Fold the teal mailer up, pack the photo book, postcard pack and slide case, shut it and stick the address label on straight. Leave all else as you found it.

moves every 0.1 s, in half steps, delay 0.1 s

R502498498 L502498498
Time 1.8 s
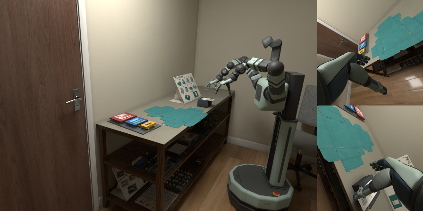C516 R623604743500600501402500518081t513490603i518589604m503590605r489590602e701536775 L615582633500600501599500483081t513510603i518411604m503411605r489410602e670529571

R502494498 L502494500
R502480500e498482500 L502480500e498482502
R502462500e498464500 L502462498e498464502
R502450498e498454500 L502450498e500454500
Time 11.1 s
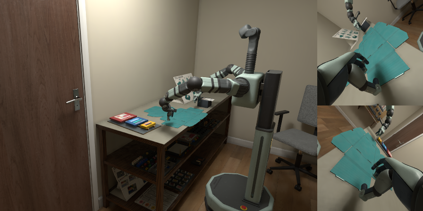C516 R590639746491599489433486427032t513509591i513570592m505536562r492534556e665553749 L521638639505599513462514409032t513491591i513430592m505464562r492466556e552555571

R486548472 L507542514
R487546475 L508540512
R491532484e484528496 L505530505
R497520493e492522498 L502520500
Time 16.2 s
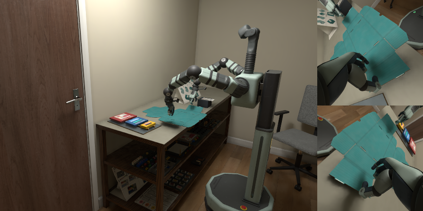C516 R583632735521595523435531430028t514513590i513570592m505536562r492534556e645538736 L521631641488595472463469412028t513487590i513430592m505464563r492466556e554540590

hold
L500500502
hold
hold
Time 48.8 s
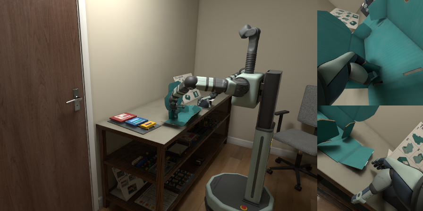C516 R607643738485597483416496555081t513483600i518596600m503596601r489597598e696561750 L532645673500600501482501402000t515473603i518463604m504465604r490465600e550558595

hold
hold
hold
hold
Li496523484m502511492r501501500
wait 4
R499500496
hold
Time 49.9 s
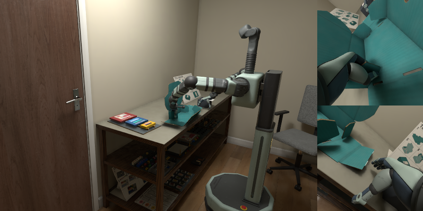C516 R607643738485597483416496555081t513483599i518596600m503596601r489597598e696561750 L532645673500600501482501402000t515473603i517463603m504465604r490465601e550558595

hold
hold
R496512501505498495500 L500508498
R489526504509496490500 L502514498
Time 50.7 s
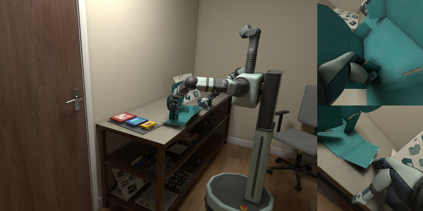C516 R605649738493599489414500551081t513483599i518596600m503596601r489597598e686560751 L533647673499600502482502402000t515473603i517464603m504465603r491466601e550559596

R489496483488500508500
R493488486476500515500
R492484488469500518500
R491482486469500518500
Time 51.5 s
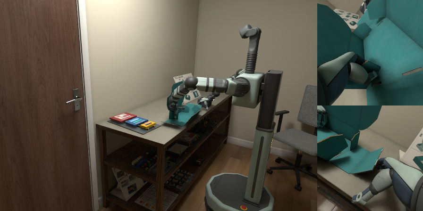C516 R599646730476589461414499551081t513483599i517597600m503596601r489597598e689564751 L533647673499600502482502402000t516473603i517464603m504465603r491466601e550560596

R474474451507500506500
R479452458515502505500 Li496521486m501509494r500501499
R479450456521506507500i504498501e473488502
R478462454527510506500e456498502
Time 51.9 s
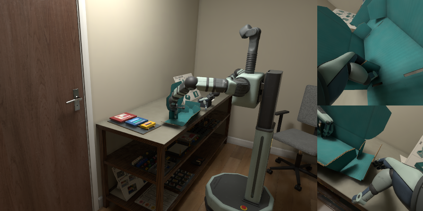C516 R594640720471589465415493553081t513483599i514597600m503596601r489597598e684563751 L532646674499600502482502402000t516473603i517463603m504466603r491467600e550559596

R478474452529514509500i505497501e436500500
R478480452526516510500i505497501e426504493
R486490464519512506500i505496502
R491498475512508503500
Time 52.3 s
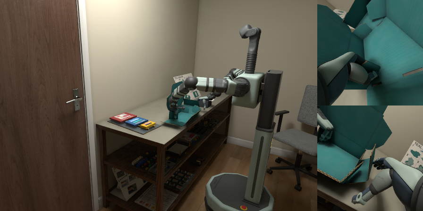C516 R589635711462591486423477559081t513483599i517598599m503596601r489597598e673563751 L532647673498600502481502402000t516473603i518463604m504465603r491467600e550559596

R494500482506506499500i503494503
R496502483506504499500i502493503e469512493
R495502485506504499500i502492503e477526495
R495502478506504499500e475550492
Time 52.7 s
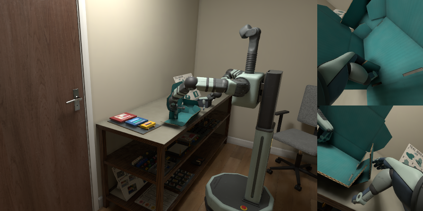C516 R588634708460591493426472562081t513483599i519599599m503596601r489597598e664564749 L532647673498600502481502402000t516473603i518463604m504465603r491467600e550559596

R492502474506502499500i501491504e483584486
R494500482506504499500e499616479
R491496488508504502500i499491504e506630464
R483494484e508638446
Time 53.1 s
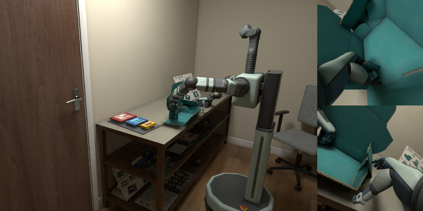C516 R586633704458591497428469563081t513483599i520598600m503596601r489597598e662580747 L532647673498600502481502402000t516473603i518463604m504465603r491467600e550559596

R486498491504506499500e518646430
R495504503503512497500i500494502e520620429
R496506501505512497500
R489504495505510497500i500497501
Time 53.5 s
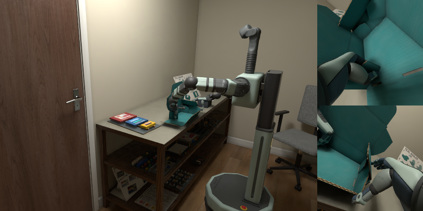C516 R583632703458591501433468566081t513483599i519592602m503596601r489597598e665608734 L532647673498600502481502402000t516473603i518463604m504465603r491467600e550559596

R475502501501506496500i500498501
R460500514497502493500i500499500
R453498518497494493500i501500500e468464524
R456498513499486494500t500500501i501501500e466416560
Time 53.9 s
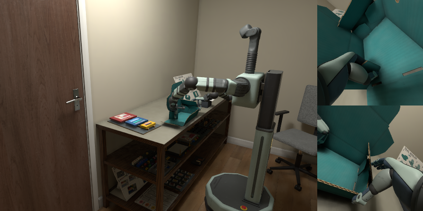C516 R578632704460592503434470569081t512483599i516592602m503596601r489597598e663614728 L532647673498600502482502402000t516473603i518463604m504465603r491467600e550560596

R466496505505478497500i502501500e474374578
R480496496511472498500i503501500e488368571
R490498490513470495500t502501501e494404544
R491500486513470489500
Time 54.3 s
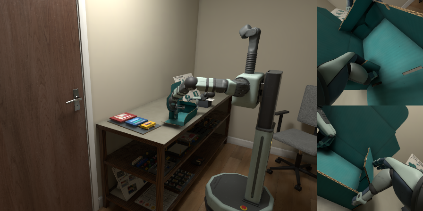C516 R572632705462592502424467556081t512481599i515596600m503596601r489597598e658593741 L532647673499600502482502402000t516473603i518463604m504465603r491467600e550560596

R489504483512470484500t501502501i505498501
R489506483513472480500
R489510485512474474500t501503501i505497502
R489512487511478472500m501499501
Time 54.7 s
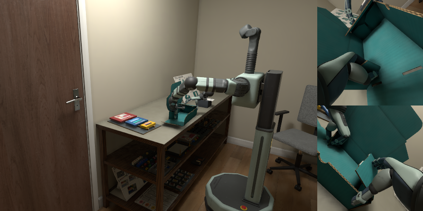C516 R570632702471596503411472537081t513482600i518597600m503597601r489597598e655586743 L532647673499600502482502402000t516473603i518463604m504465603r491467600e550560596

R492510492507484477500t501503500i502497501
R497506497503492486500m501498501
Ri499499500m502497501
Rt500502500i497501499m502496501
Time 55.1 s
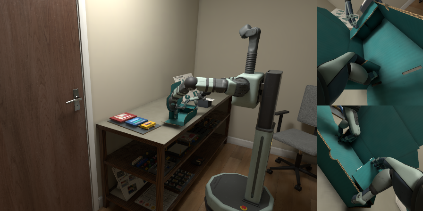C516 R569634700483598505406482528081t514484600i521594601m502599601r489597598e648583740 L532647673499600502482502402000t516473603i518463604m504465603r491467600e550559596

Rt499501500i497502499
Rm502495502
Rt499501501m501496501r500499501
Rt499508503i500496501m500495501r500495503
Rt499515505i500492503m500494502
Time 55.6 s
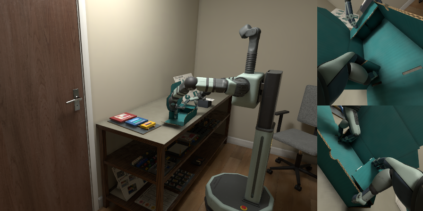C516 R569634700483598505406482528081t513484600i518595600m503598601r489596599e648583740 L532647673499600502482502402000t516473603i518463604m504465603r491467600e550559596

Rt500516505m500493502
Ri499494502
Rr500497501
Rt500508501i500499500r500497501
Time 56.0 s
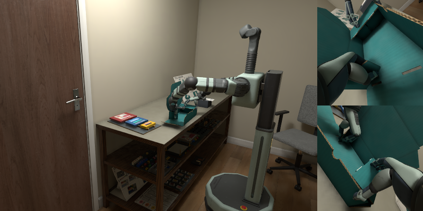C516 R570633700483598505405482527081t513489602i518588603m503595602r489594601e648583740 L532647673499600502482502402000t516473603i518463604m504465603r491467600e550560596

Rt500504501i500502500m500498501
Rt500501500i500504499m500499501
Rt500498500i500504499m500500501r500497501
R497506503499494494500t500498499i500503499
R494510501499482487500t500498499i500503499m500501500 L505514497
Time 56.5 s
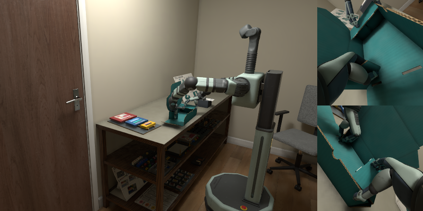C516 R570633700483598505405482527081t512488602i517591602m503594602r489593601e648583740 L532647673499600502482502402000t516473603i518463604m504465603r491467600e550560596

R494512501498474483500t500501500i500501500m500499501r500496501 L505512497
R494512501498470483500t500501500e503498503
R493514503496474481500 L503510495
R495516505497484477500t499501500
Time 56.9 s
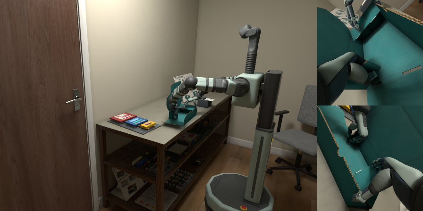C516 R568635699492600502401492511081t514486601i517593602m503594603r489592601e648581741 L532647673499600502482502402000t516473603i518463604m504465603r491467600e550559596

R496516507498494473500 L505508497
R500518510497504469500
R503520513497514469500
R505520515496518470500t498501501e460476477
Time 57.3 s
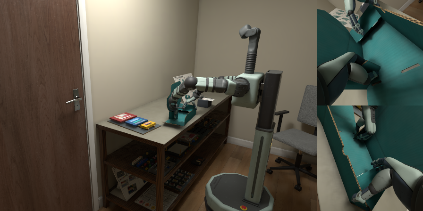C516 R568638700510599499401510505081t515485601i517593602m503594603r489591601e642579738 L532647673499600502482501402000t516473603i518463604m504465603r491467600e550559596

R506520520498522473500e462470477
R509520525497526475500e469472481
R510514521496520472500t497502501i500501499m500501499r499499501e466470476 L504508499
R509504512493512466500t497501500i500503499m500502499r498500500e460458466 L504504499
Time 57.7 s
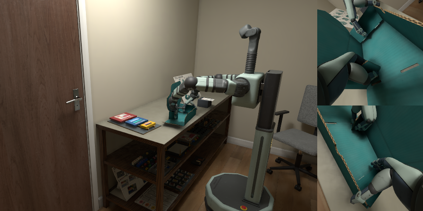C516 R569640702526596495405527517081t515482600i517593602m503594603r491592601e634573733 L532647673499600502482502402000t516473603i518463604m504465604r490466600e550559596

R508496508493500466500t499500499i500504498m500503498r498503498e454456461 L502502498
R506490508494490470500t500497497i500505497m500504497r498504497e460460460 L500500498
R508490510497480475500t500498498i500502498m500502498r497503498e466462461 L501498496
R505490513500472482500t499497498i500502498m499502498r497503498e470460460 L500496498
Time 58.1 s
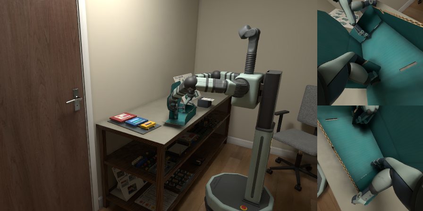C516 R570640703548587491415549517081t513482599i517596600m504597601r493597598e626564726 L532647673500600501482501402000t516473603i518463604m504465604r490466600e550559596

R501494515499466485500t500500501i500501500m499500500r496501500e472466461 Lr501502498
R499494514501464488500t500500501i500501500r496500500e472472459
R499496514501464488500t500503502i500497502m500497502r497496503e473478455 Le498508502
R501498513500464490500t500506502i500496502m500498501r499494504e477484458
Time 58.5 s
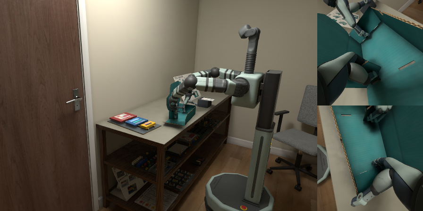C516 R570638706559581503419559497081t513480599i518599599m503599600r491600596e620557718 L532646673500600501482501402000t516473603i518463604m504464604r491465600e550558596

R501500513501464494500t500517505i500490504m500495502r499494504e484488470 Lm501511493
R501500513502464498500t501531506i500483505m500491502r499494503
R501502513504464501500t501530504i500483504m500491502
R501502513503462503500t502533500i500482503m500489502r499496502
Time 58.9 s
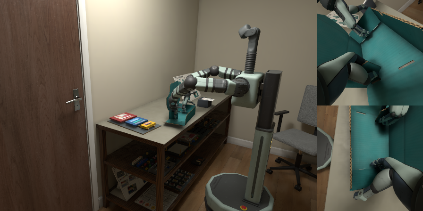C516 R570637709560578518425563479081t512490602i517592602m503595602r490596599e617553713 L532646673500600501482501402000t516473603i518463604m504464604r491465600e550559595

R502502511502462502500t502532496i499482502m500488502r499493502
R500504510502464502500t502525498i499483503m500487503r499491502
R498508510504464501500m500484501r499489501
R498508510504462501500t502512496i500490498m500485500r500491501 Lm501511492r500501499
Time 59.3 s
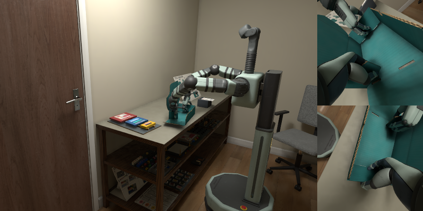C516 R569638712550579536434562457041t512522605i517568607m504583605r490590601e618551713 L532646673500600501482501402000t515473603i518463604m504465604r491465600e550559595

R498510508502464502500t501507497i500496498m500489499r500493500
R498512510499468506500t500496499i500500498m500494500r500493500
R500512510491474512500t499485500i500507498m500499500r500493500
R499512512483480519500t499484501i500508500r500494500
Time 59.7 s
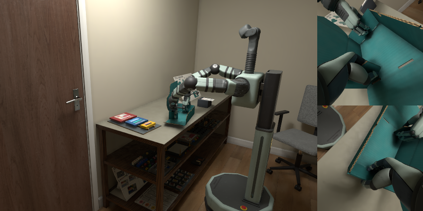C516 R567639714536580548446560441034t514522604i517564606m504572605r490579602e618549713 L532646672500600501482501402000t516473603i518463604m504465604r491465599e550559595

R499512512476484523500t499491500i501502499m499495500r500491500
R498512510474486523500t500496500i501500500m499495501r500495500e544522561
R496512507474488523500e541530554
R495512505474488523500i500499500
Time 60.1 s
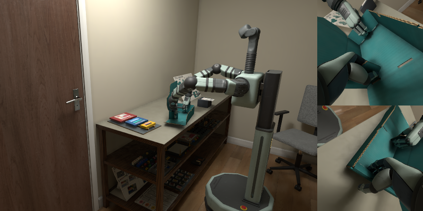C516 R566642716517591539447542426048t513509605i518569605m503570605r490571602e626551725 L532646673500600501482501402000t516473603i518463604m504465604r491466599e550559595

R495512503475488521500t500504500i500496500m500500499r500496500
R496512501473490519500t500505500i500495500m500501500r500495500 Li496521486m502512491r500501500
R498510502476492515500t500508500i500495500m500501500r500495500
R500508500477492513500t500504500i499500500r500501500
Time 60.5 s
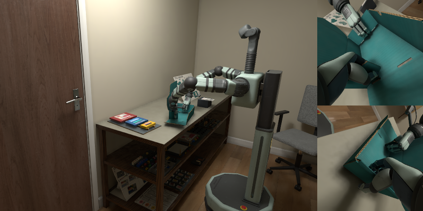C516 R564645716501598521450519415044t513511605i518567605m503569605r490568602e634557733 L532646673500600501482501402000t516473603i518463604m504465604r490465599e550559595

R498506498481494510500t500506500r500502500
R500504498490498508500i500502500r500502500
R500502498495500505500t500507500
R501500496t500508498i500493499m500497499r500499500
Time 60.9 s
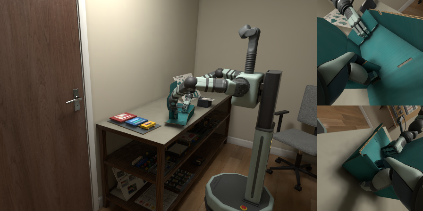C516 R563646715493599509453505412039t513517605i517567606m503570605r490568602e637561736 L532646673500600501482501402000t516473603i518463604m504465604r490466600e550559595

R500498498498500502500t502523492i499484497m500491498r500496500
R500498498495500503500t504536483i499476494m500487497r500494499
R500496498t505536481i499477493m500489497r500494499
Rt504532482i500476492m501489497r500494499
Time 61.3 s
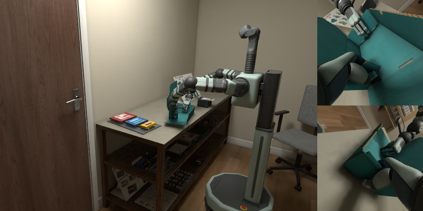C516 R563646715491599506453501412021t513528602i517560605m503563604r490565602e638562737 L532646673500600501482501402000t516473603i518463604m504466603r490466600e550559595

Rt504526486i500476491m501488497r500494499 Lm501509493
R499496494t503524488i499476491m501488497r500494499
Rt503525487m500489497r500494499
Rt503526486i499478491
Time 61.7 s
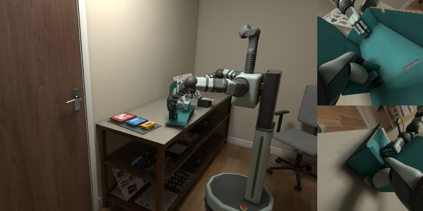C516 R563646715491599505453501412009t514535600i518555604m504558604r490560601e638562737 L532646673499600501482501402000t517473603i517463604m504468602r490466599e550559595

Rt506528484 Lm501507494
Rr500496500
hold
hold
Rr500495499
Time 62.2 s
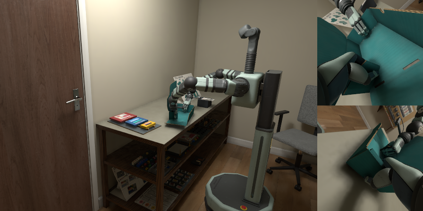C516 R563646715491599505453500412007t512534601i515553604m504556604r489558602e638562737 L532646672499600501482501402000t517473603i517463604m504468602r490466599e550559595

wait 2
R513496495500504500500 L508500508
R526498492500506500500 L511500517t500465480m501507495
R532498493500508502500t505526485r501494499 L512500521
R534500493500508502500 L511500523
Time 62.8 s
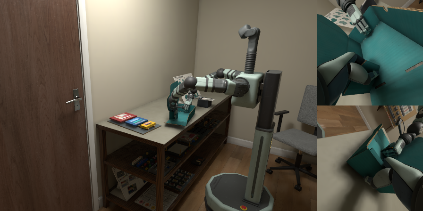C516 R566647714492599506451501413007t513535601i515553604m504555603r489557602e640562739 L532646674500600501482501402000t517473603i517463604m504468602r490466599e550559596

R535500491500508502500 L509500523
R533500491500506500500 L508502520
R520500494t504528484i502476489m500490496r500495498 L505506513
Rt503522489i502480492m500492497r500496499 L503512505
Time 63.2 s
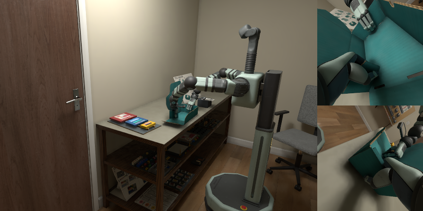C516 R573647713491599506446500416006t513535601i515554604m503555603r490555602e647561743 L534646678499600501481501402000t516473603i517463604m504467602r491467599e551559600

Rt501507497i501494498m500498499r500499500 L502516500
R498500498t500499500i499501500m500501500r500501500 L502520500
R488502508t500499500m500501500r500502500
R476504517t500500499i499501500m500501500e481514492 L502520500
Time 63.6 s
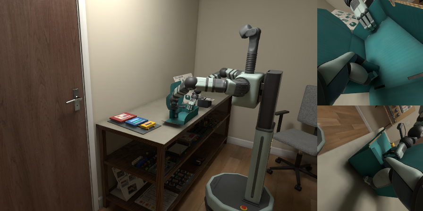C516 R573647713491599506446501416010t513533602i515555605m503556604r490556602e647561743 L534646679498600502481502402000t516473603i517463604m504467602r491469598e551560600

R467504521t500501499r500501500
R467504519t500502500i503498500m500501501r500499500
R479504512t502519493i502489497m500496500r500496501 L502512498
R493504505t504534482i502480492m501492497r500496499 L505506497t502465480r500501500
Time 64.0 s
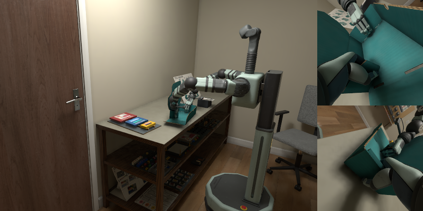C516 R567648717491599506446500416016t513527603i516555605m503557604r490557602e643563741 L533647679498600502482502402000t517473603i517463604m504467602r491467599e551561600

R498502500t505538477i500480491m501489496r500495498 L505500497
R497502495r501493498 L504496499
Rt504531480r501495499
hold
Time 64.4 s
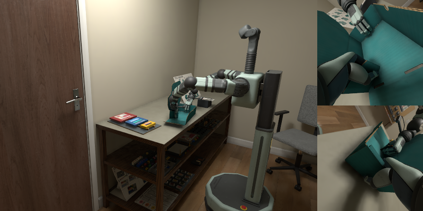C516 R567648718491599506446501416004t514534602i519549603m504552603r490554602e643564740 L533646679499600501482501402000t517473603i517463604m504467602r491469599e551560600

Rt504531480i498483492r500494498
hold
hold
R506502491506500512500t503527484i497486494m500495498r500495498
R511504488514498522500t502524487i497489496m500496499r500496499
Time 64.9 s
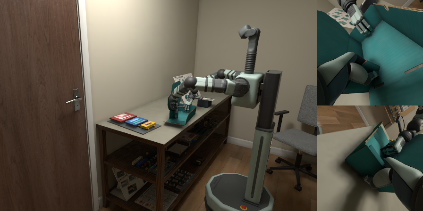C516 R566648718491599506446501416004t514534602i520549603m504552603r490554602e643563740 L533646678499600501482501402000t517473603i517463604m504467602r491469599e551560600

R514504485517498526500t502522489i497490496m500497499
R514506485517498526500t502520491i499491497
R514508485517496526500t503518492i499492497m500498499r501496499
R514510485517496526500t503518492i500493498
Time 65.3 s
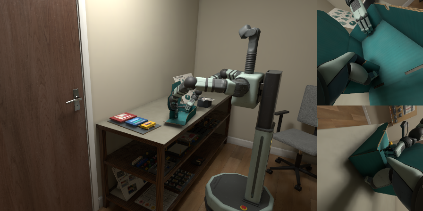C516 R568648717472594518447500415005t513533602i517549604m504552603r489553602e650563744 L533646678498600501482501402000t516473603i517463604m504467602r491469599e551560600

R516512485516496528500i500495498
R518516486515496526500
R517516487509496516500t503519491i500495498e519528506
R514518491
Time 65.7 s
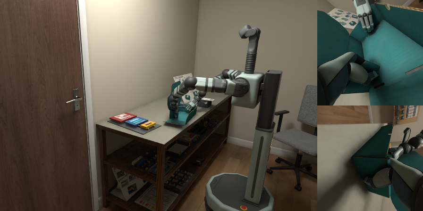C516 R569647715457586527448501415006t513530604i517547603m504551603r490550601e655564747 L534646678499600501482501402000t517473603i517463604m504467602r491470598e551560600

Rt502520491m500501500
Ri500497499
Lt501465480i496522485m501507495r499497501
hold
R509520496t503520492
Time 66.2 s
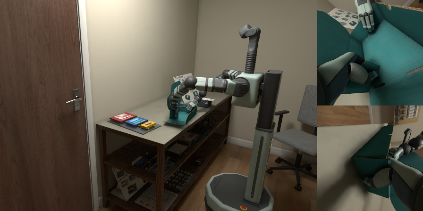C516 R569647715457586527448501415007t512529604i517547603m504551603r490550601e656565747 L534646678499600501482501402000t517473603i517463604m504467602r492470598e551560600

R509526496
R510530494503496505500
R510530494513496499500
R508528492518494494500
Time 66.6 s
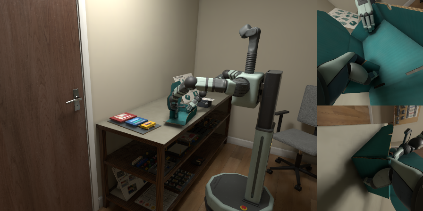C516 R569648715457586528448501415007t512529604i517546603m504552603r490550601e656566747 L534646678499600501482501402000t517473603i517463604m504467602r491469598e551560600

R508526492513496497500
hold
hold
R507516495503488503500 L503498503t500471487i497517490m501505497r500499501
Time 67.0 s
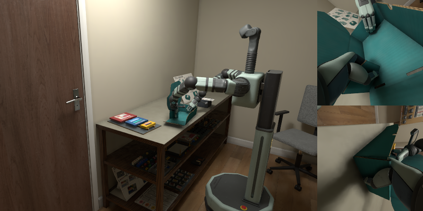C516 R569648715460585534449510415006t512531603i517548603m504552603r490550601e653564746 L534646678499600501482501402000t517473603i517463604m504467602r491469598e551560600

R509510498505482503500 L502496502t500490497i499506497m500502499r500499500
R509508498505486503500 L502496502500500500500t500501500i499500500m500500499
Rt502519492 Li499500500m500500499
Lt499501499i500499500m500499499r499499500
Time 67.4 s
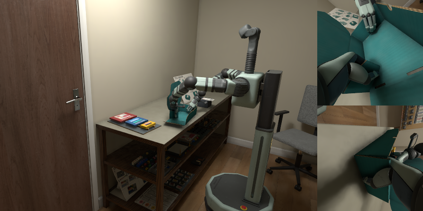C516 R569648715458585532455511411007t513530604i517548603m504552603r490550601e653562746 L533646678499600501482501402000t517474603i517462604m504466603r491468598e551559600

Lm500499500r499498500
Lt499502500i501497501m500496501r499495501
Lt499504501i501488501m499489502r498485504
Lt499504501i501487503m499489502r498492502
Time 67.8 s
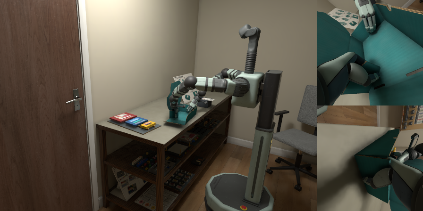C516 R569648716458585532455511411007t513531604i517548603m504552603r490550601e653562746 L534646679499600501482501402001t516478603i517463604m504465602r491467598e551559600

Lt498514502i500479502m499485502r499494502
Lt497529500i502457498m499467503r497481504
Lt499542490i502447490m500452496r497455501
Lt498538485i501454486m501445486r499440491
